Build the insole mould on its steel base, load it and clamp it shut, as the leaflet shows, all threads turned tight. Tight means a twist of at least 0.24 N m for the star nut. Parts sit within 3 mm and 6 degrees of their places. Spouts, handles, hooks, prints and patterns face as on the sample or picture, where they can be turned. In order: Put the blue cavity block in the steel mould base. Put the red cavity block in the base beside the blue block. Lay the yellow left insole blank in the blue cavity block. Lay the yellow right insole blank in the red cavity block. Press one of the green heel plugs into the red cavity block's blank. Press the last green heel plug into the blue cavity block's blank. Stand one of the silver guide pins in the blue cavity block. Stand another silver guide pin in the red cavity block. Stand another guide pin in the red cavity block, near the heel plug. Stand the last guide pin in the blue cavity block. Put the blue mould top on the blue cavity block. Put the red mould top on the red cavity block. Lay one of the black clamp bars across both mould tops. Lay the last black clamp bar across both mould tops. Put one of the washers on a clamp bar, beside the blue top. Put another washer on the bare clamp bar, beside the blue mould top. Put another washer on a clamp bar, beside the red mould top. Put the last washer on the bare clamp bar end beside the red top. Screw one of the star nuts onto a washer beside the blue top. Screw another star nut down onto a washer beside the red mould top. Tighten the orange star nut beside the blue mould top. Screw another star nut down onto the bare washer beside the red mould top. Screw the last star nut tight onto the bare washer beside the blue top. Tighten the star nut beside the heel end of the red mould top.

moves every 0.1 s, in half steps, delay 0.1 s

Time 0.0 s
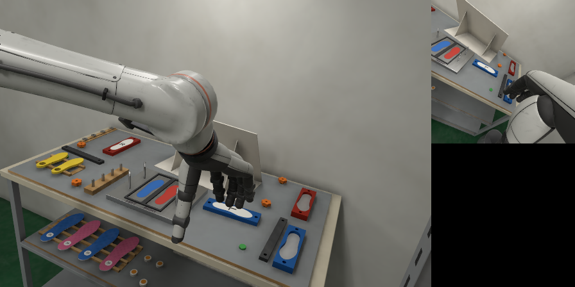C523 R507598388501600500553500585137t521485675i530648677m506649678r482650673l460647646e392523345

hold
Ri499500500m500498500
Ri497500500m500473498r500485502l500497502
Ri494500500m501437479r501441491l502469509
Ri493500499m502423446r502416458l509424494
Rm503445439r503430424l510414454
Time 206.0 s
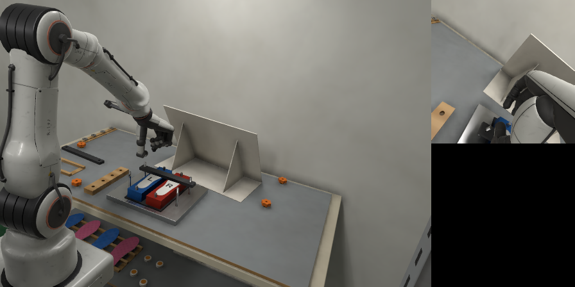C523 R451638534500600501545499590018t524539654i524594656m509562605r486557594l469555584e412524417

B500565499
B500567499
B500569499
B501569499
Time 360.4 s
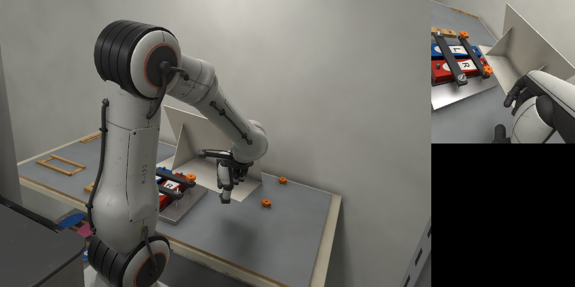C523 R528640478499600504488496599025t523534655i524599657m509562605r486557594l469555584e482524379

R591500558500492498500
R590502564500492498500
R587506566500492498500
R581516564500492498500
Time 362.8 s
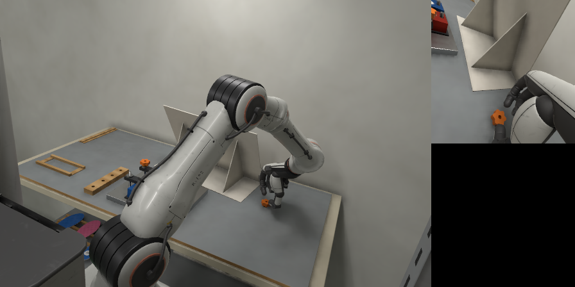C523 R569661507499600503474497596025t523534655i524599657m509562605r486557594l469555584e518547413

R498510500
R499510498
R500510498
R500508498
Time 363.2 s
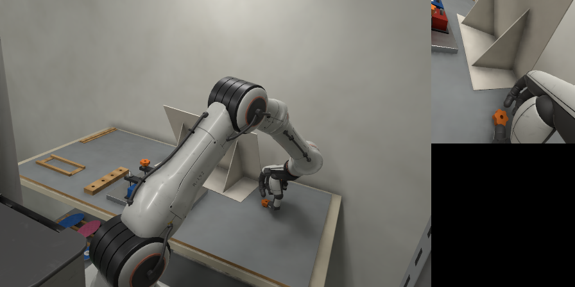C523 R569664507499600503474497596025t523534655i524599657m509562605r486557594l469555584e519548413

R500508498
R499508498
R498510500
hold
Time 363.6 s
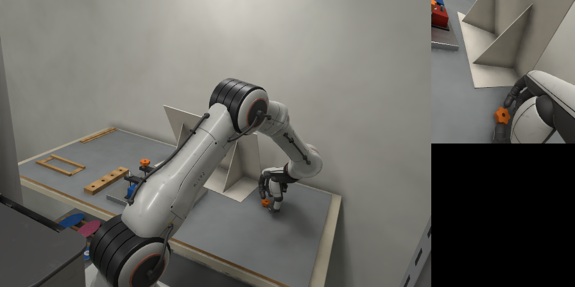C523 R569666507499600504474496596025t523534655i524599657m509562605r486557594l469555584e519549414

hold
hold
hold
Rt501503500i500497500
Rt501509500i500492500
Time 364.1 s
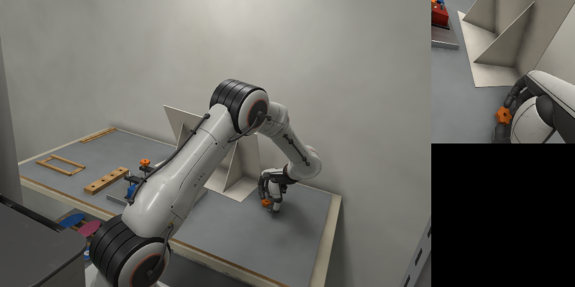C523 R569667507499600504474496596024t523535655i524599657m509562605r486557594l469555584e519549414

R500498498t501502500i500499499
Rt500503499i500498499m500500499r500500499l501500499
Rt500497499i501498499m499500500l501500500
Rt500501499i501494499m500500498r500500498l501500498
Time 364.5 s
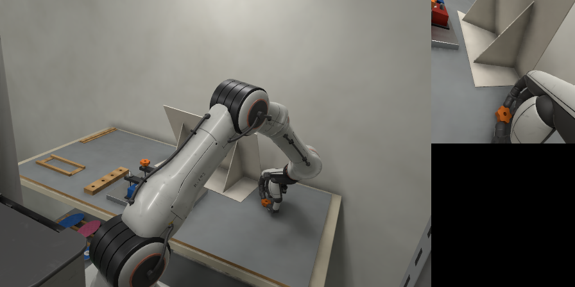C523 R569666507499600504474496596018t524538654i525594656m509562604r486557593l470555584e519549414

Rt500504499i501492498m500500495r500500496l501500496
Rt501506499i501493498r500500496
Rt501507498i501493498m500500495r500500496l501501496
Rt501507498m500500496r500500496l501501496
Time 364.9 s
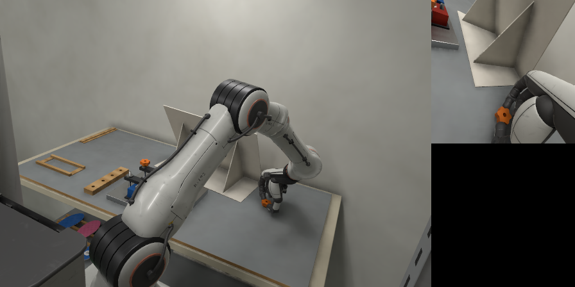C523 R569667507499600504474496596016t524539654i525590655m509562599r486557589l471556580e519549414

Rm500500496r500500496
Rt500507498i501493498m500500496r500501496l500501497
Rm500500496r499501496l500501497
R499496498m500500496r499501496l500501497
